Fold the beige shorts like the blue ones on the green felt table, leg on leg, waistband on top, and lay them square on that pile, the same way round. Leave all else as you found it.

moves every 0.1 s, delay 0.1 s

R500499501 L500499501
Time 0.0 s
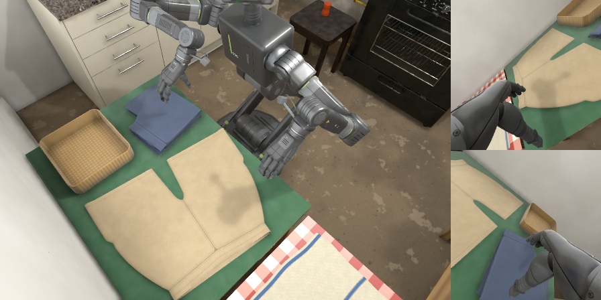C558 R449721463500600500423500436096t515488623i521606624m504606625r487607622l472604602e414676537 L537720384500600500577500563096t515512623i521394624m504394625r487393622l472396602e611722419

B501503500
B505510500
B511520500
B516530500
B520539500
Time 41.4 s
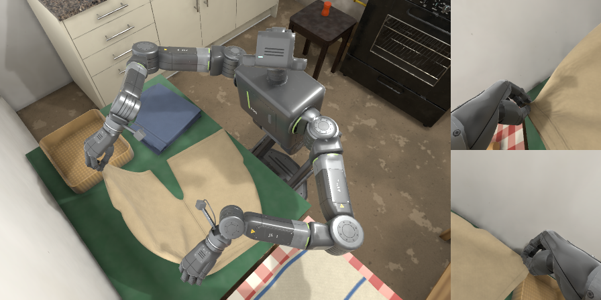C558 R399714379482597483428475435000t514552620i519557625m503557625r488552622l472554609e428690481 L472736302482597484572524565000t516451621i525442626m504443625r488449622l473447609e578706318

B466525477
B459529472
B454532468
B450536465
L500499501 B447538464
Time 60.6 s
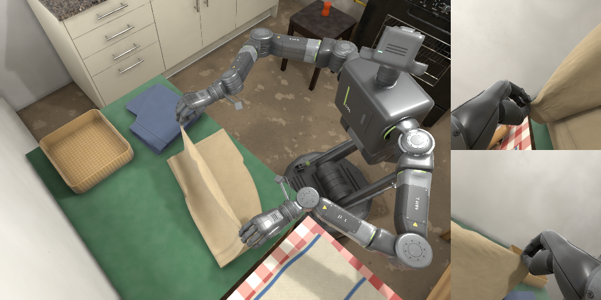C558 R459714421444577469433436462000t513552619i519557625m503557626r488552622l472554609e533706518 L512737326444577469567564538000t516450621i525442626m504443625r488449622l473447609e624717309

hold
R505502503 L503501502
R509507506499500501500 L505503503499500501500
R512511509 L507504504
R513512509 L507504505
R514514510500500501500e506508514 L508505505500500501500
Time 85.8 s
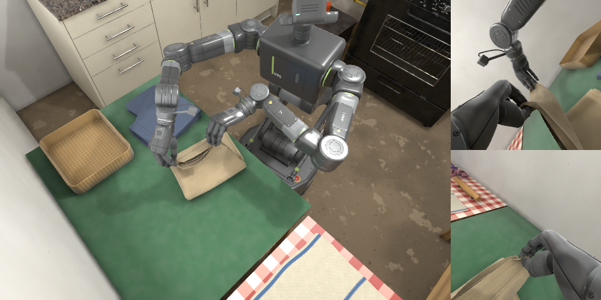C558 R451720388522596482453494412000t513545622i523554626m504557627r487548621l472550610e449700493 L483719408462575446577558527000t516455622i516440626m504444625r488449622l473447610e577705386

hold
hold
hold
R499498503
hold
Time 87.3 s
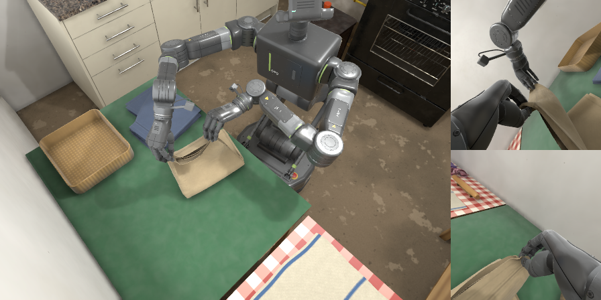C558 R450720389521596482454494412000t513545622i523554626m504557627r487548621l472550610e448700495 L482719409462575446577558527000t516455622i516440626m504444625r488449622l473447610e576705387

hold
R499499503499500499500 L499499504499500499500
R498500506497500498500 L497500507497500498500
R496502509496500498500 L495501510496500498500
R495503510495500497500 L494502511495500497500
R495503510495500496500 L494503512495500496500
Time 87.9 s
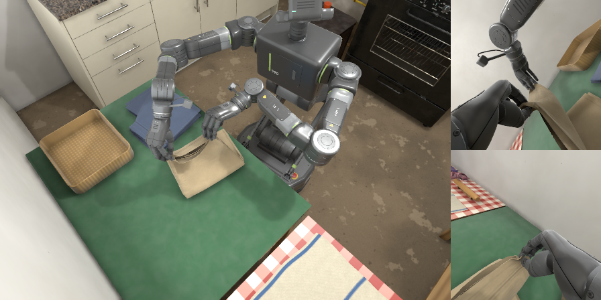C558 R449721391524595478453491412000t513545622i523554626m504557627r487548621l472550610e445703500 L481719412464574443578557525000t516455622i516440626m504444625r488449622l473447610e571704389

R494504510494500496500 L493503513494500496500
R493505511493500496500 L492505514494500496500
R493507513493500496500 L491507516493500496500
R492509514493500495500 L491509516493500495500e480496513
R491512515493500495500 L491512517492500495500e479497514
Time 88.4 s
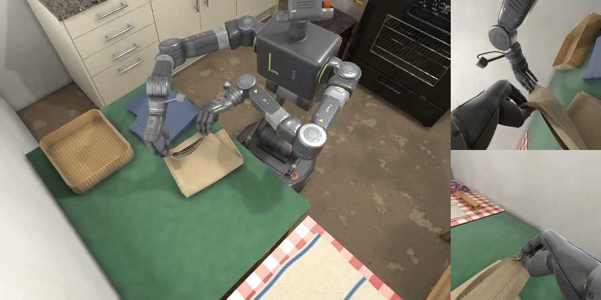C558 R445724397531589467452484414000t513545622i523554626m504557627r487548621l472550610e442711511 L476723419470569434583553518000t516455622i516440626m504444625r488449622l473447610e561703395

R491515516492500495500 L491515517492500495500e479500515
R491517517491500494500 L491517517492500495500
R490518517491499494500 L491518516491500494500
R490519517491499494500 L490520517491500494500e480513519
R490519516491500494500 L490520517492500495500e482521520
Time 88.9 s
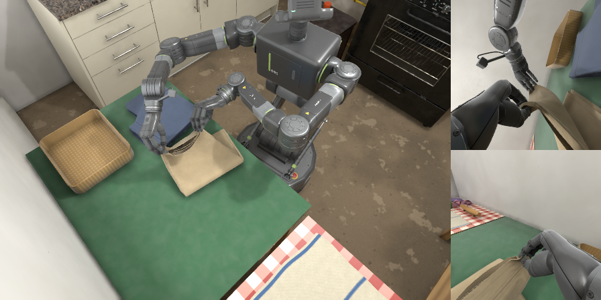C558 R439733405540579454451476416000t513545622i523554626m504557627r487548621l472550610e441721525 L470732427477561424588546510000t516455622i516440626m504444625r488449622l473447610e550705404

R491518516492500495500 L491518517492500495500e484524520
R491516515492500495500 L491517516492500495500e485523520
R492515515492500495500 L492516515492500495500e487522519
R492514514493500495500 L492514514493500495500e490521518
R493512512494500495500 L493513513494500495500e492521518
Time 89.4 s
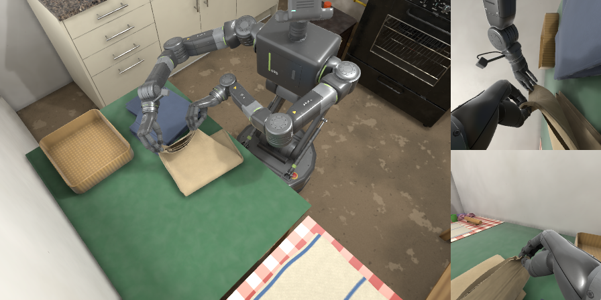C558 R434742413547567443448469421000t513545622i523554626m504557627r487548621l472550610e443730536 L465741436483551416592539504000t516455622i516440626m504444625r488449622l473447610e542717415

R494511511494500496500 L494511511494500496500e494520516
R495510510495500497500 L495510510495500497500e496519515
R495508509496500497500 L496509509496500498500e496516514
R496506507496500497500 L496507509496501498500e496512512
R497507507496500498500 L497506507496501498500e497510511
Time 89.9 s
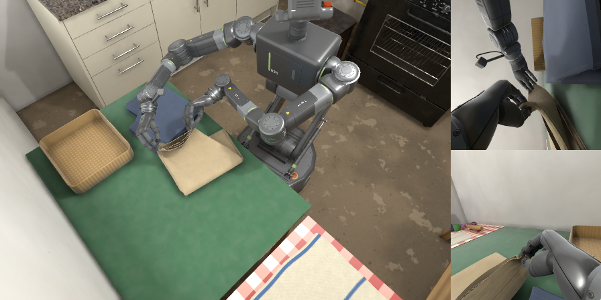C558 R430748418552558437446465424000t513545622i523554626m504557627r487548621l472550610e446737540 L461747441486543411595533501000t516455622i516440626m504444625r488449622l473447610e540726423

R497505506496500498500 L497505506497500498500e498509511
R498503506497500498500r500499500 L498504506497500498500e498509510
R499503504498500499500 L499504505e499508508
R500501502 L500501502499500499500e499505505
L501499501
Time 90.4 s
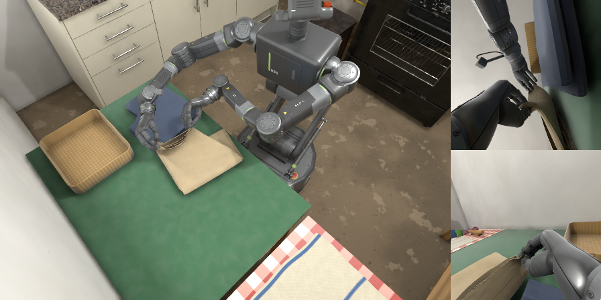C558 R429751421553552433444463426000t513545622i523554626m504557627r487549622l472550610e449741541 L460750444487539409596529499000t516455622i516440626m504444625r488449622l473447610e539730427

R501499500500500500500
hold
hold
hold
R500498502 L500499501
R499498503 L499501503t503474486m501510496e500507505
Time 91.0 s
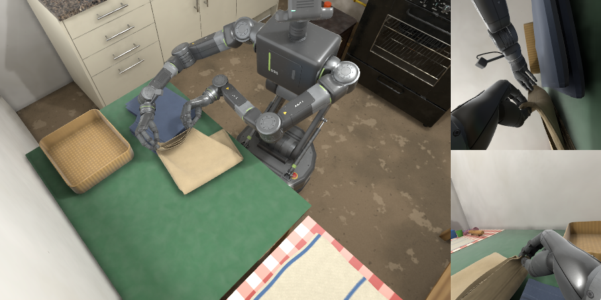C558 R428751421554552434444463426000t513545622i523554626m504557627r487548622l472550610e449742541 L459750444487539409596529499000t516455622i516440626m504444625r488449622l473447610e539730427

R499499503t505520490i496486493m500490495r500502500l500502500 L499501504t502481491i504519493m501507497r500498500l500498500e501510507
R499499502t503505498i497495497m500495497r500506500l498507501 Lt500498499i504510497m500501499r500494500l500495500e501510506
Rt502490502i499505499m500503498r501506499l500510500 L500499502t498510502i504502499m500496500r500492500l499491500
R500498501t504491503i500502500m501499499r500507499l501507500 L501500502t497511502i502502499m500497500l500495499e502508504
R499497501t504485503i500508500m501505499r500509500l501508499 L502498502t497514502i502496500m500493500r500492500l500494500e502509504
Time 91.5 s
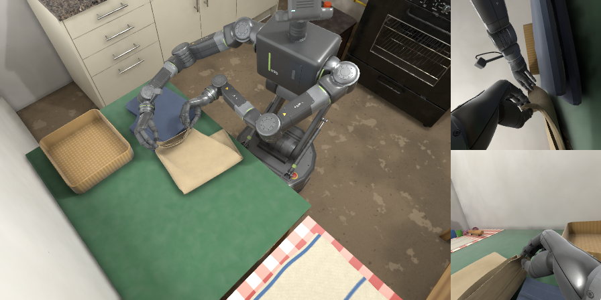C558 R427751422553552433444463426005t514538623i521557625m504558625r488555621l472558610e449742542 L459751445487539409596529499007t516463624i521442625m504441625r488442622l472440609e540735429

R499497501t502492501i500504500m500503500r500506501 L503498502t498508501i501497500m500497500r500496500l500496500e502508504
R498496501t500492500i500508500m500508500r500509500l500509500 L504497503t499507500i500493500m500494500r500493500l500492500e502507504
R497494502t499500499i500502500m500502500r500503500l500503500 L505496504t500501500i499497500m500498500r500498500l500496500e502507504
R496492503t499495500i500506500m500506500r500507500l500506500 L508496505t501504500i500494500m500495500r500494500l500493500e502508504
R495488503t500498500i500502500m500502500r500502500l500502500 L510495507t501502500i500497500m500498500r500497500l500497500e503508504
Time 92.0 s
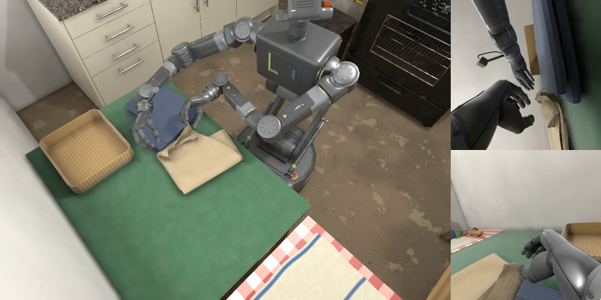C558 R425749423554552434444463426021t515529624i521565625m504565625r487565622l472567609e448741541 L460750447487539409596529499023t515472624i521434625m504434625r487434622l472432609e541739431

R495483503t500493500i500506500m500506500r500506500l500507500 L512492509t500505500i500494500m500494500r500494500l500494500e503510506
R495480503t500498500i500502500m500502500r500502500l500503500 L513491510t500502500i500498500m500498500r500498500l500498500e504512507
R497478503t500494500i500506500m500506500r500506500l500506500 L514489509t500505500i500495500m500495500r500495500l500495500e502508505
R498476503t500498500i500502500m500502500r500502500l500502500 L515487508t500503500i500498500m500498500r500498500l500498500
R500476504t500495500i500505500m500505500r500505500l500505500 L515485507t500505500i500495500m500495500r500495500l500495500
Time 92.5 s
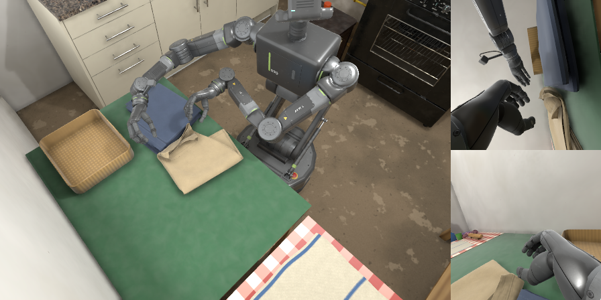C558 R422739425554552434444463426035t515522624i521572625m504572625r487572622l472574609e446736542 L467745452487539409596529499035t515478624i521428625m504428625r487427622l472425609e543743433

R501477504500500500500t500498500i500502500m500502500r500502500l500502500 L513483505t500502500i500498500m500498500r500498500l500498500
R503480503t500495500i500505500m500504500r500504500l500504500 L512482502t500504500i500496500m500496500r500496500l500496500
R504482502i500503500m500503500r500503500 L511483500
R503489501 L507490499
hold
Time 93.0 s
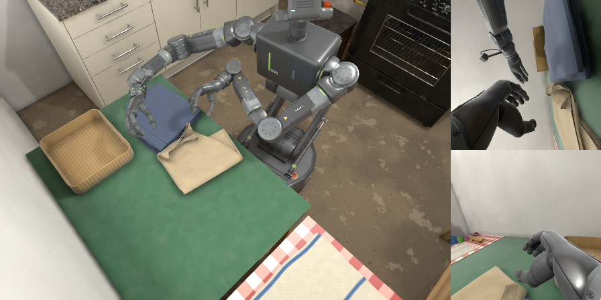C558 R423730426554552434444463426045t515517624i521577625m504577625r487577622l472579609e444731544 L472738453487539409596529499044t515483624i521423625m504423625r487423622l472421609e542742432

L501499500
hold
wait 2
R502497500501501501500e498494502 L505497496502501500500
R502496499502502502500l500501500 L509495491504502500500t500501500
R502495498502502503500 L512494487505502501500
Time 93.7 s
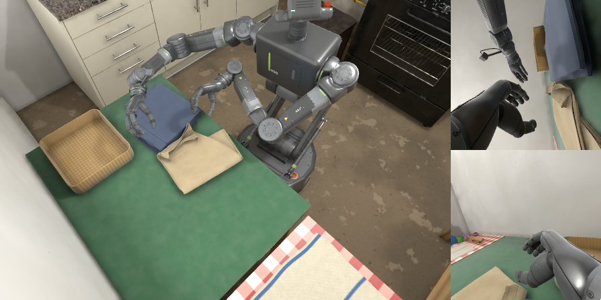C558 R423729426552554434444463426045t515517624i521577625m504577625r487577622l472579609e444729544 L474737451486542410596529498045t515483624i521423625m504423625r487423622l472421609e543742429

R503495498502502503500t500499500i500501500m500501500r500501500 L513493486506502501500i500499500m500499500r500499500l500499500e510501484
R504495498503503503500 L515492484507503500500e510495479
R504495497504503503500r500501500l500501500 L516492483507503500500t500501500m500499500r500499500e511490475
R504495497504503503500 L517492480508503500500e514489472
R505495497504504504500t500499500i500501500m500501500r500501500 L518492478509503500500i500499500m500499500r500499500l500499500e517488470
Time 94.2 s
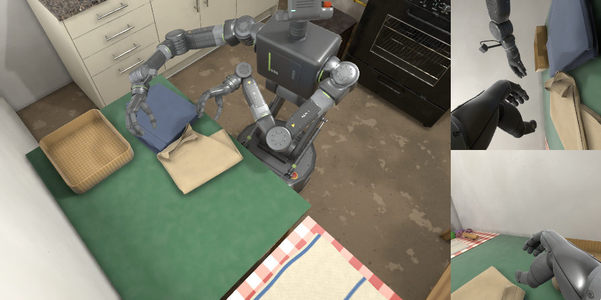C558 R424728424546560434442464427047t515516624i521578625m504578625r487578622l472580610e442725545 L481734442481553417596529497047t515484624i521422625m504422625r487422622l472420609e550739417

R506495496505504505500 L519492475510503500500e521485467
R508494495505504505500i500501500r500501500l501501500 L521491473511504500500t500501500i500499500m500499500r500499500e527489467
R511494495505504505500 L522491470511504500500e533498470
R513496495505504505500t500499500i500501500m500501500r500501500l500501500 L522493467511504500500t500502500i500499500m500499500r500499500l500499500
R515495494505505505500 L522494462511504500500
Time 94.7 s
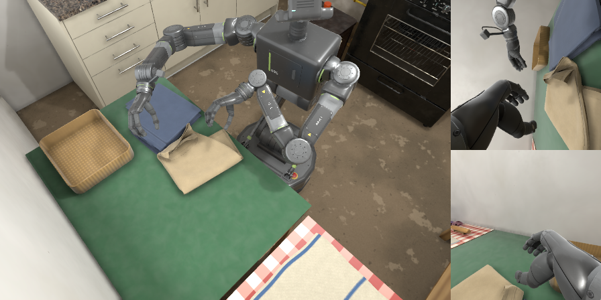C558 R428726422535570437440466428049t515515624i521579625m504579625r487579622l473582610e441719545 L491731428476568431595530496049t515485624i521421625m504421625r487421622l472419609e566736400

R519496493506505506500t500498500i500502500m500501500r500501500l500501500 L523495459512505500500i500499500m500499500r500499500l500498500
R524497492507506507500i500501500m500501500r500501500 L523496455512505500500i500499500r500499500
R527499491508507507500i500501500m500501500r500502500l500502500e498496485 L523498451512505500500t500501500i500498500m500499500r500498500
R531499490508507507500m500501500e498497480 L522500448512505500500m500499500
R533500490508507508500t500499500i500501500m500501500e498499475 L521501448512504500500t500502500m500498500l500499500
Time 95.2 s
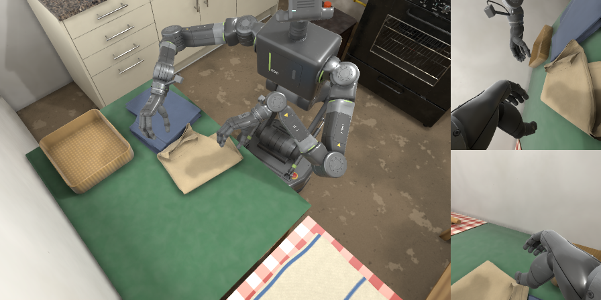C558 R439726418519581444435467431052t515513624i521580625m504580625r487581622l472584610e440717538 L502730404470581450595531494052t515487624i521419625m504420625r487419622l472417609e596738390

R537502490508507508500m500501500e499501469 L520502447513505500500m500499500
R538503489508507508500t500498500i500502500m500502500r500501500l500501500e501501464 L518503447513505500500i500499500m500499500r500499500l501499500
R540504489508507508500e504500459 L516504448512505500500m500499500
R540505489507507507500r500501500e506500456 L513506452512504500500t501501500i500499500r500499500l500499500
R539508489507506507500r500501500e509500455 L509506457510504501500r500499500
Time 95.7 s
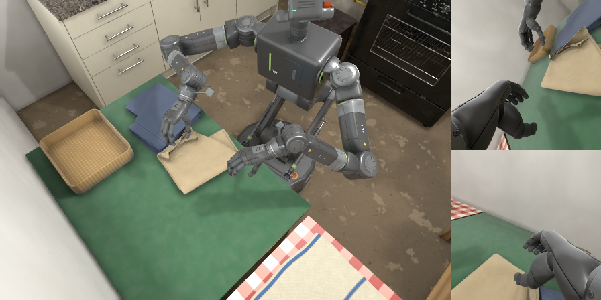C558 R459729412500589455431467435056t515512624i521582625m504582625r487582621l472585610e441717518 L511733376467590473594532493055t515488624i521418625m504418625r487418622l473416609e617735388

R539509489507505506500t500499500i500501500m500501500r500501500l500501500e512500453 L506507460509504500500t500501500i500499500m500499500r500499500l500499500
R538508490506505505500e515499455 L504506464507503500500t500501500
R537510490506505505500r500501500e517500457 L501507468506502500500t500501500i500499500m500499500r500499500l500499500
R536510490505504505500e520500459 L499506472506502500500
R534510491505504505500t500499500i500501500m500501500e521500461 L498507475506502500500t500501500i500499500m500499500
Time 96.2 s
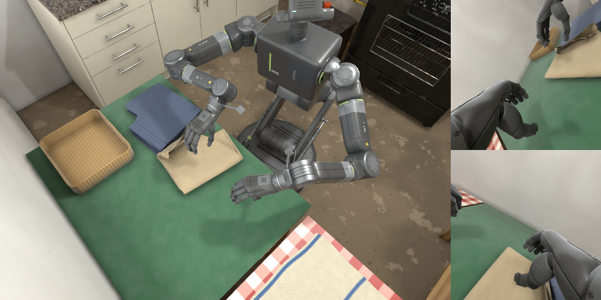C558 R478735406487593465429467438057t515511624i521583625m504583625r487584621l472586609e449717495 L513738357466593488594533492057t515489624i521417625m504417625r487416622l472414609e615733387

R532510492505504504500e523500464 L497506478505502500500
R530510492504504504500r500501500l501501500e523501467 L497507480504502500500r500499500
R528509493504503504500e523501471 L496505483504502500500
R526509494504503504500e523502474 L495506485504502500500
R523507494503503503500e522501478 L496504486503501500500
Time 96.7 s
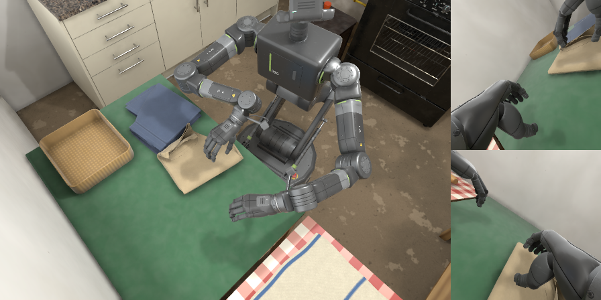C558 R494740402477594474427466441059t514510624i521584625m504584625r487584621l473587609e462717478 L511742346465594498593534492058t515490624i521417625m504416625r487416622l472414609e607732386

R521507495503502502500t501499500e520501481 L496504488503501500500t500501500i500499500m500499500l500499500
R518506496502502502500 L497503490503501500500
R515505497502502502500t500499500 L497503492502501500500
R508503498 L498501495
hold
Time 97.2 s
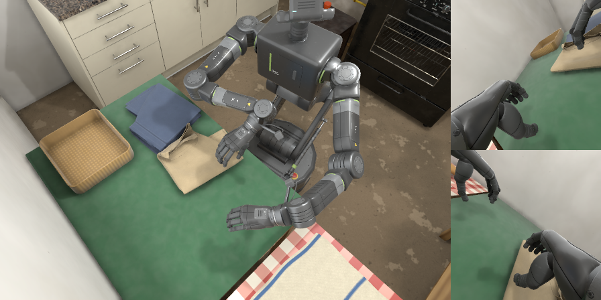C558 R502744399473594479426466442059t515509624i521584625m504584625r487584621l473587609e470718470 L509744341465594503593535492060t515491624i521416625m504416625r487416622l472413609e601730386

hold
R500498502
hold
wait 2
R499499502 L499498502
hold
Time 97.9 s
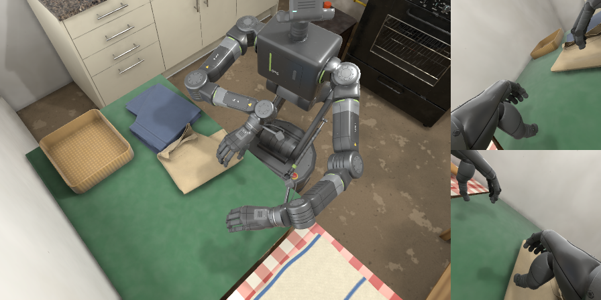C558 R502744399473594479426466442059t515509624i521584625m504584625r487584621l473587609e470718470 L509744341465594503593535492060t515491624i521416625m504416625r487416622l472413609e600730386

hold
hold
hold
B499504496
L500499502 B498510489
B496517481
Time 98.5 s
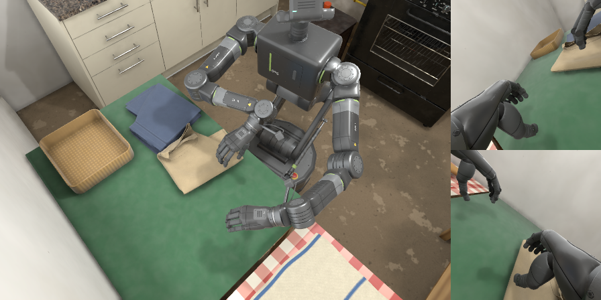C558 R502744400473594479426466442059t515509624i521584625m504584625r487584621l473587609e471718471 L508744341465594503593535491060t515491624i521416625m504416625r487416622l472413609e600730385

B495524473
B494531466
B493537459
B491542453
B491547447
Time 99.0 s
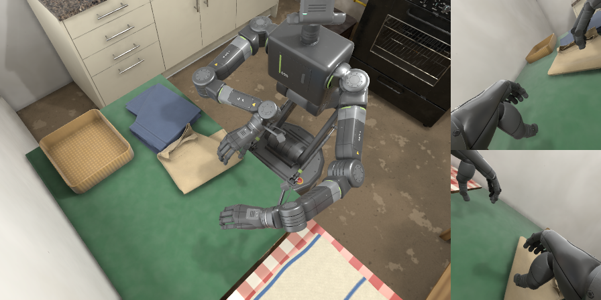C558 R504744402471594483418466454059t515509624i521584625m504584625r487584621l473587609e482718476 L501744343466594508591535478060t515491624i521416625m504416625r487416622l472413609e599730373

B490552442
B490556438
B490560434
R500499500 B489563431
B489565429
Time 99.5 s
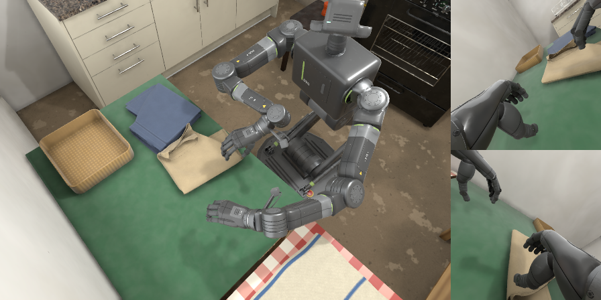C558 R506744404468594490410466472059t515509624i521584625m504584625r487584621l473587609e504718482 L491744347469594515584535459060t515491624i521416625m504416625r487416622l472413609e592730354

B489565428
B489566426
B489565427
B489565428
B489562432
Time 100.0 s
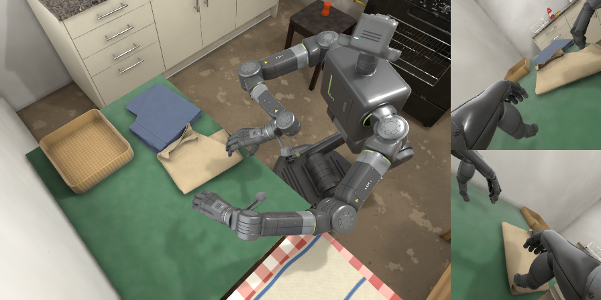C558 R510744406466594499406466498059t515509624i521584625m504584625r487584621l473587609e529718482 L480744356474594523570535437060t515491624i521416625m504416625r487416622l472413609e579730335

B489560434
B490556438
B491552442
B491547448
B492542453
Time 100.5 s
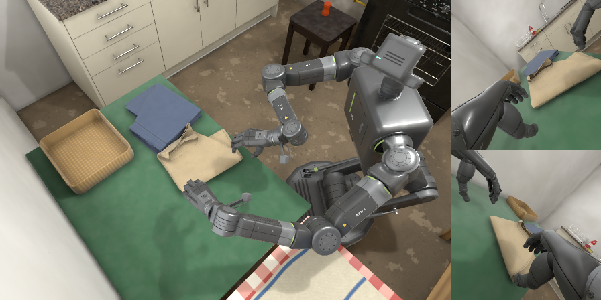C558 R514744407467594507408466520059t515509624i521584625m504584625r487584621l473587609e550718477 L473744365480594529553535423060t515491624i521416625m504416625r487416622l472413609e565730322

B493536460
B494530466
B495524473
B496517481
B497510489
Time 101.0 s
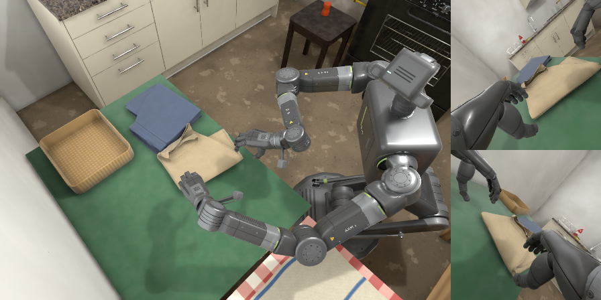C558 R516744407468594512412466532059t515509624i521584625m504584625r487584621l473587609e560718472 L470744371484594531542535416060t515491624i521416625m504416625r487416622l472413609e556730317

hold
hold
hold
hold
hold
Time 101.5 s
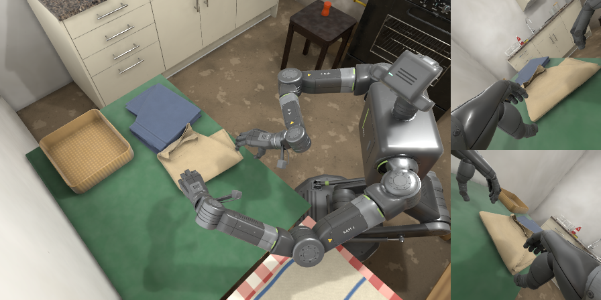C558 R517744408468594512412466533059t515509624i521584625m504584625r487584621l473587609e561718472 L470744372484594531541535416060t515491624i521416625m504416625r487416622l472413609e556730316

hold
hold
hold
R497502502500500499500 L498501505499499500500
R492505503499501498500 L495505509498499499500
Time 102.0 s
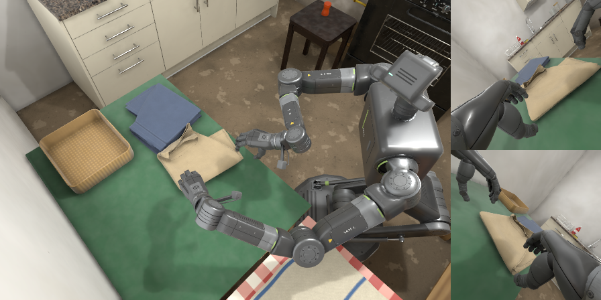C558 R517744407468594512412466533059t515509624i521584625m504584625r487584621l473587609e561718472 L470744372484594531541535416060t515491624i521416625m504416625r487416622l472413609e556730317

R488508505499501498500 L493508513497498499500
R486510505499501498500 L491509515497498499500
R485511506499501497500 L491510515497498498500
R484512505498501497500 L491511515496497498500
R485513505498501497500 L491512514496497498500
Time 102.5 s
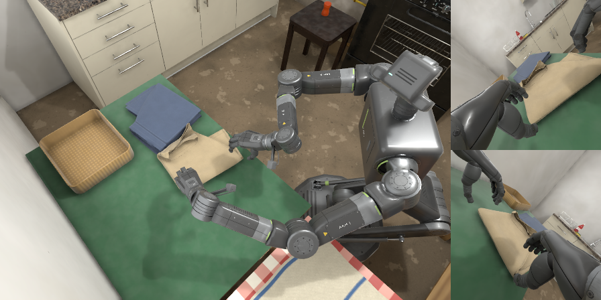C558 R508750410474596511411472536059t515509624i521584625m504584625r487584621l473587609e561721473 L464750379487596525546528416060t515491624i521416625m504416625r487416622l472413609e552728325

R488514505499501497500 L493512513497498499500
R492513504 L495511509498499500500
R496512502 L498512505499499500500
R500511501e501503501 L501511502
R501510501 L502511501
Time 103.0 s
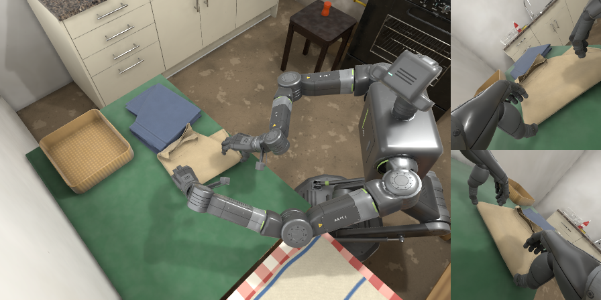C558 R504757411477597510410475537059t515509624i521584625m504584625r487584621l473587609e562724473 L462757383488597521548525416060t515491624i521416625m504416625r487416622l472413609e550729330

R501508501 L502509500
R502508501499500500500 L502508500
R502507501 L502506501
R501506501 L501505501
R500505501 L501504501
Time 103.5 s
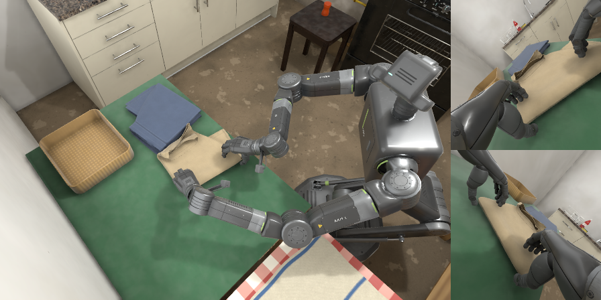C558 R504762411477597509410475537059t515509624i521584625m504584625r487584621l473587609e563726473 L462762383487597521548525416060t515491624i521416625m504416625r487416622l472413609e551731330

R500504501 L501503501
R501503501 L501503502
R501502501t500501500i500499500r500498500l500498500 L501502502t500498500i500502500m500502500r500502500l500502500
R499502501501500501500t500505500i499497500m500499500r500494500l500493500 L500502502501500500500t500494500i500503500m500501500r500506500l500507500
R498502502t501511500i499494500m500497500r500494500 L500502502502500501500t501487499i499507500m500503500l500506500
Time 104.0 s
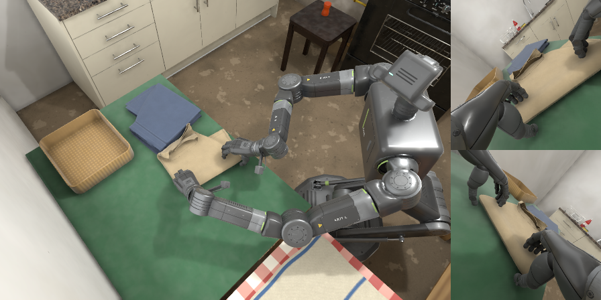C558 R504764411477597509410475537059t515510624i521583625m504584625r487583621l473585610e563727473 L462764383487597521548525416059t514491624i521417625m504416625r487417622l472415610e551731331

R497502502501500502500t502521497i499489499m500494499r500495500 L499502503t502475497i499511499m500506499
R496502504501500503500t502524497i500489499m500493499r500497500l500498500 L499501504502500501500t502474496i499513499m500508499r500503500l500503500
R497500503501500503500t502523495i500487498m500491499r500494500l500495500 L499499504502500502500t500506501i500499500m500503500r501500500l500499500
R499498502501500503500t499489502i501503501m500498501r500499500l500499500 L501498503502500502500t499514502i501496501m500502501r500501500l500501500
R499498501501500503500t498480503i501508501 L501499503503500502500t498517502r500501500
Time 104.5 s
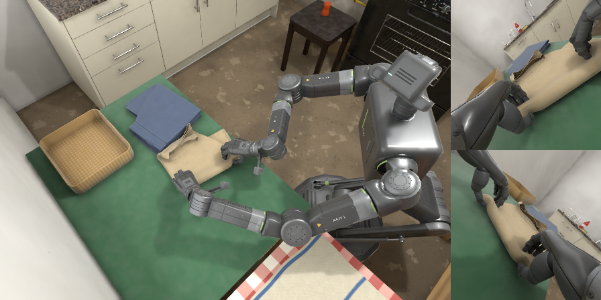C558 R502765412474596511411471536021t517535621i521568624m504574624r487575622l473577610e563727473 L461764384485596525548529417036t516475624i520426625m504423625r488422622l472420610e551732332

R499499501501500503500t498478504i500507502m500500501r500501500l500500499 Lt499506501i500501500m500502500r500503500
R499500502501500503500t499491501i500501500r500499500l500499500 L500501502502500501500t500498500m501500500r500506500l500506500
R499501502501500503500t499498501i500497500m500497500r500497500 L500501502503500501500t501489498i500506499m500502499
R499502502502500503500t500505499i500497499r500494500l500495500 L500502503503500502500t501477495i500510498m500505499
R498503502502500503500t501517497i500492499m500496499 L499501504504500502500t503467490i500516497m500509498r500502500
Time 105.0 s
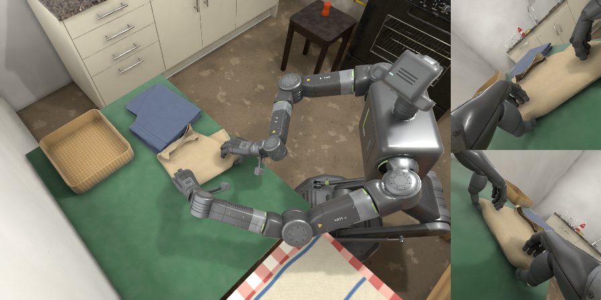C558 R501764412468594513413465535039t515519625i521574625m504573625r487573622l473576609e563727473 L460764385483594530547534419029t516472623i521430624m504426625r487428622l472426609e552734332

R497503503502500504500t503530492i499487497m500494498l500496500 L499499503504500502500t503471489i499515496m500509498r500503500l500503500
R498501502502500505500t504533488i499483496m500491497r500498500l500497500 L500499502504500503500t502482493i499513497m500508498r500505500l500505500
R499498502502500505500t503524490i500486496m500491498r500496500l500495500 L501498502504500503500t500493498i499510498m500505500r500506500l500507500
R500499501502500505500t501509497i500491498r500494500l500494500 L501499502504500503500t500499501i500507499m500503500r500505500
Rt500501500i500494499m500497500 Lt499503502i500505499m500502500r500505500l501504500
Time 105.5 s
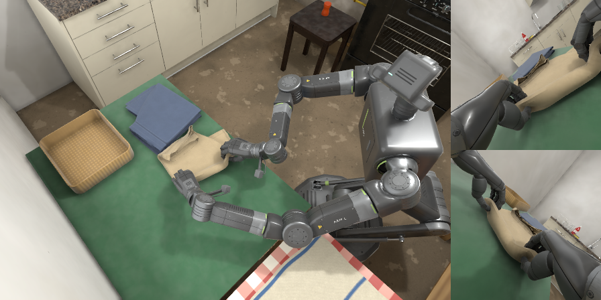C558 R499764413461591516416458534005t517545618i521564623m504565623r487567622l473569609e563728473 L460764387479591536545542421005t517455619i520436624m504434624r487434622l472432610e553737332

Rt499497502i500496500m500498500r500496500l500496500 Lt499505503i500503500m500501501r500504500l501503500
Rt499495503i500497500m500499501r500496500l500497500 Lt499506503i500502500m500500501
Rt499494503i500499501 Lt499505502i500501500r500502500l500502500
Rt499495502r500497500l500498500 Lt499504501r500503500l500502500
Rr500497500l500498500 Lt499503501
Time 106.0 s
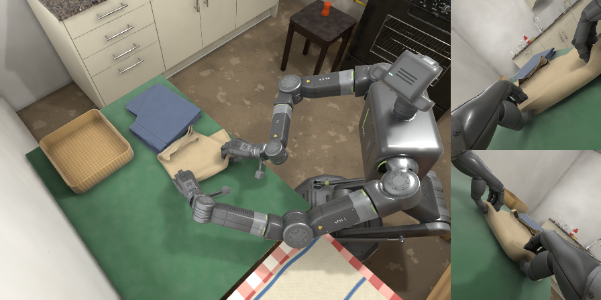C558 R499764413460590517417456534011t516537623i521564625m504564625r487562622l473563609e563728473 L459765387478590538545543422013t516464623i521437625m504435625r487438622l473437610e553737332

Rt500497501m500499500l500498500 Lt499503501
L501499502i500499501
Rt500498501 Lt500502501
hold
Ll500501500
Rr500498499l500499500
R501500501500500502500t500499500i500501500r500499499l500499500 L502499501502500501500
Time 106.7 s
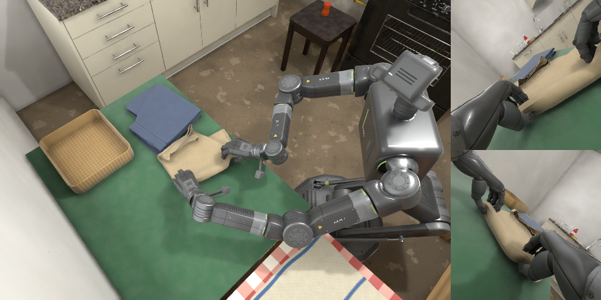C558 R499764413460590517417456534015t515533624i521563625m504563625r487560622l472561609e563728473 L459764387478590537545543422016t515467624i521436625m504435625r487440622l473439610e553737332

R501500501501500504500t500497500m500501500r500502500l500503500e499498498 L502500501504500502500t500503500r500498500l500497500
R501501501502500506500i500500501r500504500l500505500 L501501501506500503500i500501500m500502500r500497500l500496500
R500501501503500507500i500499500l500505500 L501501501506500504500r500497500l500496500
R500502501503500507500t500499501i500499500r501499500l500499500 L501502501506500504500t500499501i500503500m500504501r500500499l500501500
R500503501503500506500t501509498i500495498m500498500r501496500l500496500 L500503502506500503500t501491498i500506499m500501500r500504500l500504500
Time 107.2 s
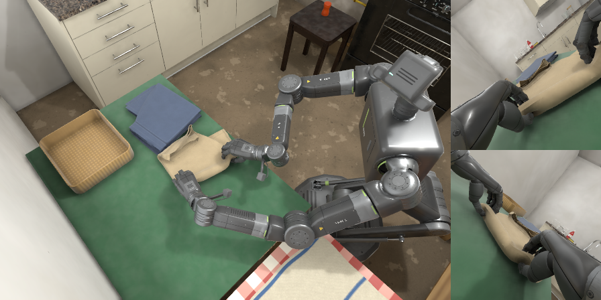C558 R499764413450585520422447532016t515532624i521563625m504564625r487563622l472565609e563728472 L460764387473585546542553426016t515468624i521437626m504437625r487437622l473435610e555741332

R500504501503500506500t502521492i499489496m501495498 L500503502506500503500t502478492i500512496m500505498l500505500
R499503501502501506500t504531486i499483494m501491497 L500503502505500503500t504467485i499519493m500509496r500505500l500504500
R501500501501501504500t504527486i499484494l500499500 L501501501504500503500t504470485i499518493
R502500501501500503500 L502500501503500502500
Rt504526487i500483494m500492498r500497500l500498500 Lt504473486m501507497r500502500l500501500
